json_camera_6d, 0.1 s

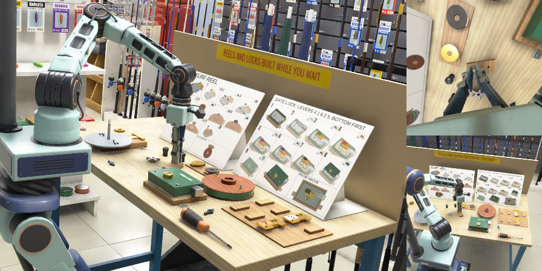R -89 73 1884, -9 96 26, -35 22 -91, 9. Base. Camera 1480, 9 -96 -27
{"arm": {"position": [-0.089, 0.073, 1.884], "rotation": [0.931, 0.172, -0.321, -0.354, 0.215, -0.910], "gripper": 0.009}, "base": [0.000, 0.000, 0.000]}

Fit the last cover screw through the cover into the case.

{"arm": {"position": [-0.088, 0.066, 1.883], "rotation": [0.931, 0.172, -0.321, -0.354, 0.216, -0.910], "gripper": 0.000}, "base": [0.000, 0.000, 0.000]}
